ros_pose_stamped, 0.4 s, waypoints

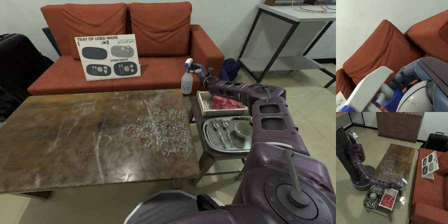R 677 -413 198, 77 64 0, 64 -77 0, 45, tips 12 10 104, 18 64 105, 3 71 105, -11 68 102, -24 64 92. Base. Head -24 49. Camera 123 -35 572, 60 -27 -75, -41 -91 0
pose: {position: {x: 0.6775, y: -0.4127, z: 0.1981}, orientation: {x: -0.665, y: -0.242, z: -0.665, w: 0.240}}
gripper: {position: 0.0449}
thumb: {thumb_x: 0.0124, thumb_y: 0.0101, thumb_z: 0.1045}
index: {index_x: 0.0175, index_y: 0.0642, index_z: 0.1051}
middle: {middle_x: 0.0030, middle_y: 0.0712, middle_z: 0.1049}
ring: {ring_x: -0.0106, ring_y: 0.0677, ring_z: 0.1015}
little: {little_x: -0.0235, little_y: 0.0643, little_z: 0.0915}
base: {forward: 0.0000, left: 0.0000, turn_left: 0.000}
head: {pan: -0.420, tilt: 0.851}

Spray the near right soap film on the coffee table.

pose: {position: {x: 0.6653, y: -0.3740, z: 0.1998}, orientation: {x: -0.687, y: -0.160, z: -0.691, w: 0.157}}
gripper: {position: 0.0410}
thumb: {thumb_x: 0.0131, thumb_y: 0.0069, thumb_z: 0.1042}
index: {index_x: 0.0173, index_y: 0.0661, index_z: 0.1052}
middle: {middle_x: 0.0030, middle_y: 0.0742, middle_z: 0.1049}
ring: {ring_x: -0.0106, ring_y: 0.0707, ring_z: 0.1025}
little: {little_x: -0.0233, little_y: 0.0688, little_z: 0.0916}
base: {forward: -0.0001, left: 0.0001, turn_left: 0.001}
